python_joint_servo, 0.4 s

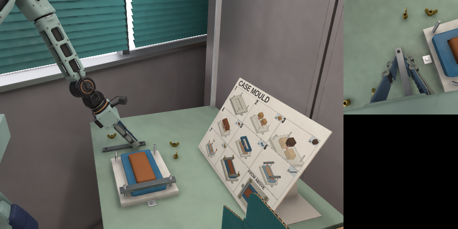R joints -61 49 -27 125 13 -16 -146, 483 219 24, 55 0 -84, -1 -100 -1, 22. Torso joints 393. Base. Camera 341 -709 568, 28 86 -42, 95 -31 -1
arm.servo_j([-1.060, 0.864, -0.469, 2.187, 0.228, -0.277, -2.542])
arm.gripper.move(0.022)
torso.move(0.393)
base.move(0.000, 0.000, 0.000)

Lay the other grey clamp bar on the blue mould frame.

arm.servo_j([-1.055, 0.866, -0.465, 2.183, 0.226, -0.275, -2.541])
arm.gripper.move(0.000)
